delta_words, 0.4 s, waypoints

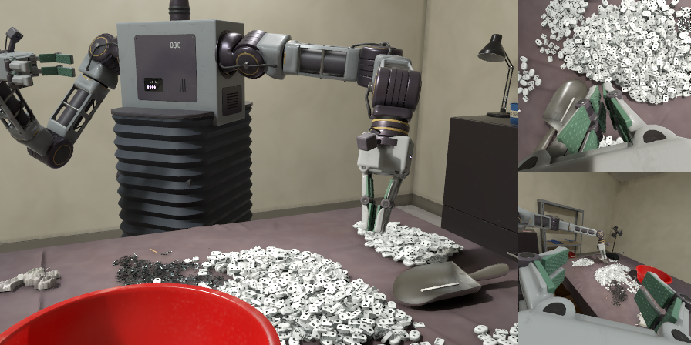R -459 26 1096, 91 7 -40, -41 12 -91, 112. L 197 273 778, -17 94 -29, -90 -3 44, 8. Camera 383, 0 23 97, 100 0 0

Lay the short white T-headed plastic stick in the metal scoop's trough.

R right 0 tipaway 0 L right 72 down 19 near 62 tipnear 4 cw 14 close 2
